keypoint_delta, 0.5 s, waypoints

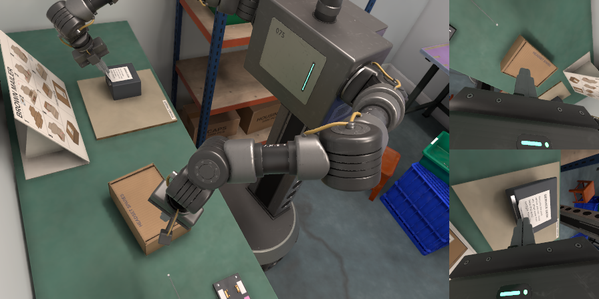R -310 856 1042, 39 90 20, 81 -43 40, 0. L -22 754 408, -22 95 22, -85 -30 43, 0. Camera 973, 12 76 64, 99 -16 0

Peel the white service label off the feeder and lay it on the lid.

R551416516425516463435528469 L499499501497500502505502498
